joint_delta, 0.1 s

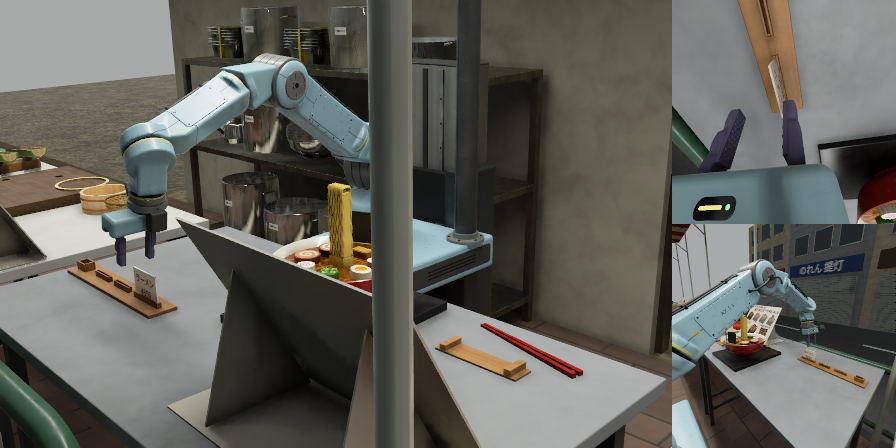R joints -13 50 -7 62 -31 83 -104, 701 65 104, 1 -21 -98, -100 -1 0, 44. Torso joints 450. Base. Camera 1310 1266 540, -64 -71 -29, -74 67 -3

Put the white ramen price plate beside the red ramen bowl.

R498506500497501498506467 B500500500
